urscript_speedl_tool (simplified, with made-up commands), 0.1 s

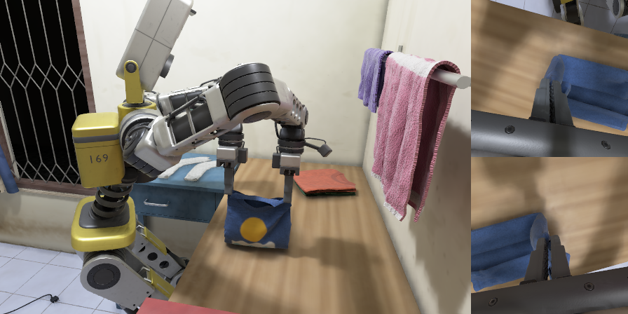R 138 394 745, -3 99 -16, -18 -16 -97, 6. L -15 386 773, -3 99 -16, 19 16 97, 3. Base. Camera 563, 0 36 93, 100 -1 0

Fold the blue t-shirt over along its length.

right: speedl(in_tool([0.001, 0.009, 0.003, 0.00, -0.01, 0.04]), a=5)
right: rq_move(237)
left: speedl(in_tool([0.001, -0.005, 0.000, 0.00, 0.00, 0.00]), a=5)
left: rq_move(251)
set_base([0.000, 0.000, 0.00])
